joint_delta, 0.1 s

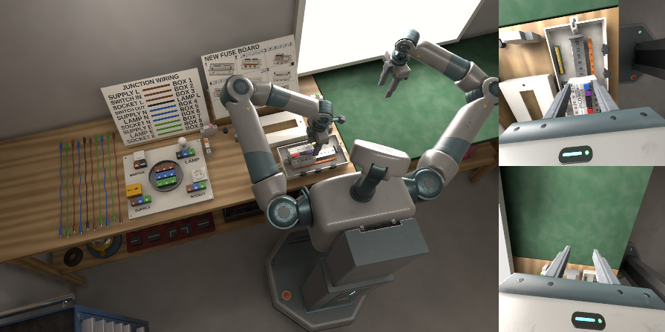R joints 106 54 -86 105 -77 104 -41, 564 -333 238, 0 0 -100, -100 -7 0, 56. L joints 112 14 -109 125 -80 68 20, 422 4 97, 1 1 -100, -100 -7 -1, 56. Torso joints 617. Base. Camera -301 381 1408, 46 -6 -88, -18 -98 -3

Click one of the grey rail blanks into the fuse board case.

R500499500500500500501500 L512566504493523526401500 B500500500
